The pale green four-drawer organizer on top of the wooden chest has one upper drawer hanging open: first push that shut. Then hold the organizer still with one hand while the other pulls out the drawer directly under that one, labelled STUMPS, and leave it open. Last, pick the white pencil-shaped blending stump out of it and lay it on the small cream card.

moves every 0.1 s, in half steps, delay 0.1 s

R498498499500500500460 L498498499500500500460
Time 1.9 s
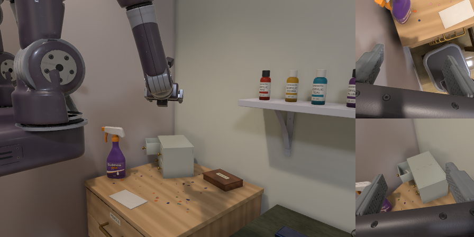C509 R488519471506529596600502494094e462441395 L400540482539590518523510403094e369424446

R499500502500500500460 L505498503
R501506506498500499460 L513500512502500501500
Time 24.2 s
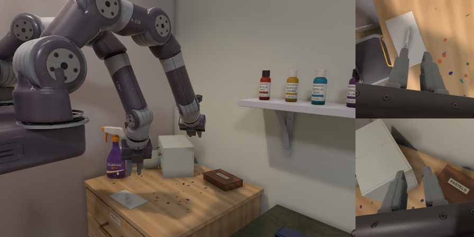C509 R518557496519558579597500476028e478469419 L460582452484590541596504529022e436469430

hold
hold
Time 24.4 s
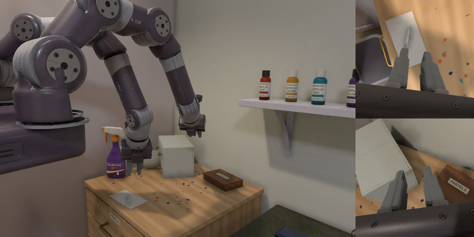C509 R518557496519558579597500476028e478469419 L460582452484590541596504529022e436469430

done
